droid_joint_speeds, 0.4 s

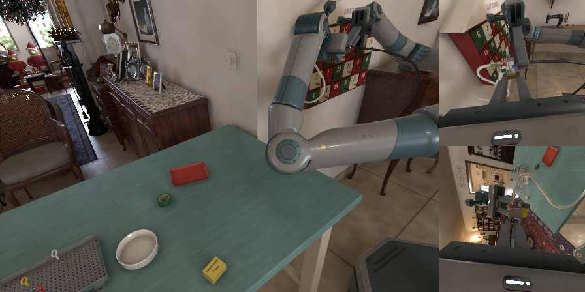R joints 87 12 -54 96 -56 60 -117, 483 202 424, -37 88 -29, 8 -29 -96, 11. L joints 67 61 -20 122 -64 76 -2, 505 230 389, 32 -82 -47, -92 -38 4, 24. Torso joints 600. Camera -71 964 580, 78 -35 -51, -46 -88 -9

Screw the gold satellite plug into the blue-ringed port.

[-0.54, -0.06, 0.23, 0.19, 0.04, -0.41, -0.27, 0.93, -0.39, 0.06, 0.22, 0.10, 0.02, -0.38, -0.15, 0.99, -0.001]
